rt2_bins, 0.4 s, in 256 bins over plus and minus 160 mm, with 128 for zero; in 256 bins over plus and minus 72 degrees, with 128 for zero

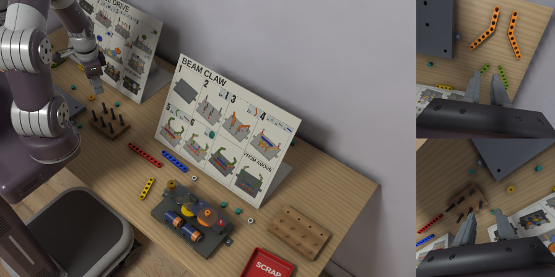R 327 -1 135, -1 0 -100, 41 91 0, 40. L 287 373 136, 0 0 -100, -1 100 0, 23. Base. Camera -176 -881 1029, 49 40 -78, 64 -77 0

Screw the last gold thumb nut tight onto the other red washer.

0 136 161 127 128 128 157 145 128 128 128 128 128 128 192 128 128 128
